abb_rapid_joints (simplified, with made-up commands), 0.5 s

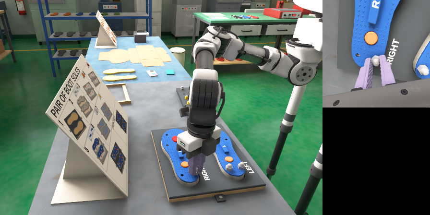R joints -3 108 -100 84 -70 82 135, 656 405 54, 0 0 -100, -78 -62 0, 16. Torso joints 574. Base. Camera 743 902 510, 2 -88 -48, -100 -3 2
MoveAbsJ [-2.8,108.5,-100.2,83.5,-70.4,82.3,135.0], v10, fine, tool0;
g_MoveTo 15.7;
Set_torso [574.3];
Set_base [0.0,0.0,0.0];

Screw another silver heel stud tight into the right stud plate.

MoveAbsJ [-3.3,110.3,-102.4,83.5,-68.3,80.7,159.2], v20, fine, tool0;
g_MoveTo 26.6;
Set_base [0.2,-0.1,0.0];
